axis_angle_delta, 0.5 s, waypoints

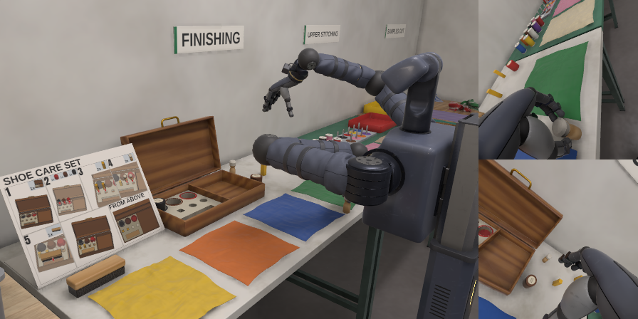R 575 -83 339, 0 0 -100, 100 0 0, 96, tips 15 -12 123, 21 106 124, 4 106 125, -13 107 122, -28 104 102. L 299 -162 63, 0 0 -100, -64 77 0, 34, tips 15 -22 124, 23 -71 125, 6 -71 125, -10 -40 66, -21 -39 59. Base. Camera -337 1158 680, 62 -71 -33, -74 -67 3

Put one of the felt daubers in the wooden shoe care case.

right position: 0.0 0.0 0.0
left position: 0.0 0.0 0.0; gripper: 2.0; thumb: 0.0 -0.6 0.0; index: 0.0 1.0 0.0; middle: 0.0 0.8 0.0; ring: 0.0 0.0 0.0; little: 0.0 0.0 0.0
